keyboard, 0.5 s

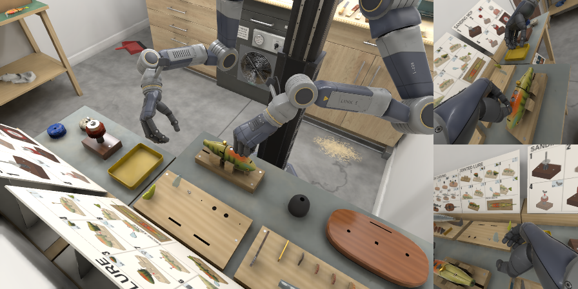R -132 583 561, 62 67 -41, -55 0 -84, 38, tips 15 20 124, 21 73 125, 4 73 125, -13 74 121, -28 76 110. L 90 589 498, -3 100 -2, 96 4 28, 0, tips 16 -41 124, 16 -54 125, 7 -43 73, -10 -40 66, -21 -39 59. Base. Camera 1569, 1 75 66, 100 -2 0

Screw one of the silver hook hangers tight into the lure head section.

L> s2 e41 j1 thumb 0 -3 -2 index 1 5 -2 middle 0 1 -4 ring 0 0 -5 little 1 -1 -4
